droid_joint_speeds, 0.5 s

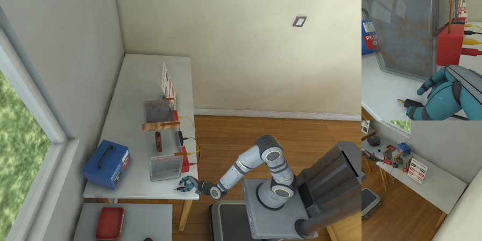R joints 25 28 31 131 53 -48 27, 525 -42 845, 71 18 -69, 23 -97 -2, 14, tips 13 21 104, 13 58 105, 5 36 63. Torso joints 491. Base. Camera 602 404 1906, -5 -65 -76, -100 1 7

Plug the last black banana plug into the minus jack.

[-0.02, 0.09, -0.02, -0.02, -0.06, -0.05, 0.04, 0.83, 0.000, 0.000, 0.000, 0.000, -0.003, 0.000, 0.000, 0.000, 0.000, 0.000, 0.000, 0.000, 0.000]
